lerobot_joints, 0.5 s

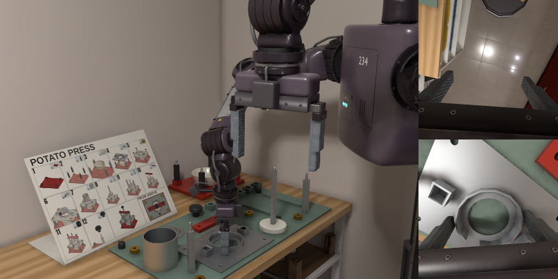R joints 75 48 -113 105 -59 -18 -28, 385 -214 26, 0 0 -100, -15 -99 0, 110. L joints 167 51 -143 123 -82 42 -165, 377 279 423, 0 0 -100, -78 62 0, 110. Torso joints 865. Base. Camera 530 888 615, -9 -96 -26, -100 10 -1
{"right_j1.pos": 75.4, "right_j2.pos": 48.4, "right_j3.pos": -113.2, "right_j4.pos": 104.6, "right_j5.pos": -58.7, "right_j6.pos": -17.9, "right_j7.pos": -27.9, "right_grip.pos": 100, "left_j1.pos": 167.2, "left_j2.pos": 50.8, "left_j3.pos": -143.5, "left_j4.pos": 122.9, "left_j5.pos": -81.6, "left_j6.pos": 41.5, "left_j7.pos": -165.1, "left_grip.pos": 100, "t1.pos": 864.5, "forward.pos": 0.0, "left.pos": 0.0, "turn_left.pos": 0.0}

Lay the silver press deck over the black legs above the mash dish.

{"right_j1.pos": 75.4, "right_j2.pos": 48.3, "right_j3.pos": -113.2, "right_j4.pos": 104.4, "right_j5.pos": -58.8, "right_j6.pos": -17.8, "right_j7.pos": -28.2, "right_grip.pos": 82, "left_j1.pos": 167.2, "left_j2.pos": 50.8, "left_j3.pos": -143.5, "left_j4.pos": 122.8, "left_j5.pos": -81.6, "left_j6.pos": 41.5, "left_j7.pos": -165.1, "left_grip.pos": 100, "t1.pos": 864.5, "forward.pos": 0.0, "left.pos": 0.1, "turn_left.pos": 0.0}
